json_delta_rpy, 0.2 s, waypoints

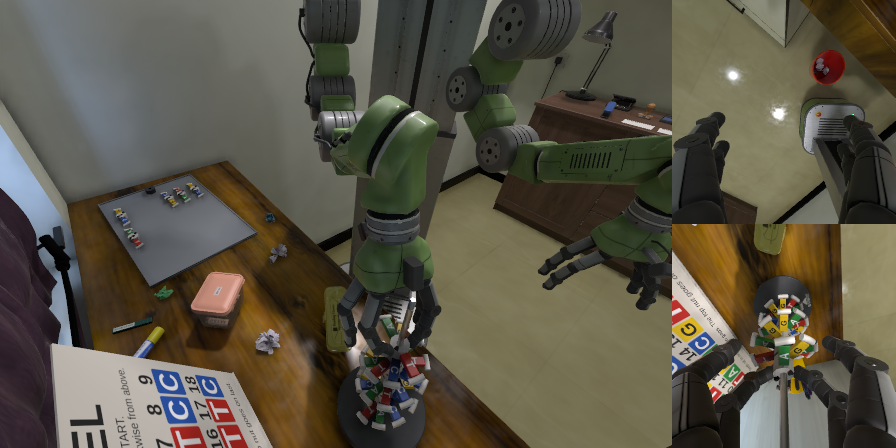R 594 51 206, 24 18 -95, -60 80 0, 91, tips 18 -55 147, 18 51 149, -18 17 146, -18 -19 145. L 358 390 156, 0 0 -100, 0 -100 0, 126, tips 18 74 147, 18 -74 147, -18 -74 147, -18 74 147. Base. Camera 840 27 579, -76 -19 -63, -27 96 3

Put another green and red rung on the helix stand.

{"right": {"position": {"x": -0.2, "y": -0.4, "z": -0.6}, "rotation": {"roll": -0.1, "pitch": 0.2, "yaw": 0.0}, "thumb": {"thumb_x": 0.0, "thumb_y": -0.2, "thumb_z": -0.3}, "index": {"index_x": 0.0, "index_y": 0.4, "index_z": 0.0}, "middle": {"middle_x": 0.0, "middle_y": -15.5, "middle_z": -6.0}, "ring": {"ring_x": 0.0, "ring_y": 15.8, "ring_z": -5.9}}, "left": {"position": {"x": 0.6, "y": 0.5, "z": -0.4}}, "base": {"forward": -0.1, "left": 0.1, "turn_left": -0.1}}
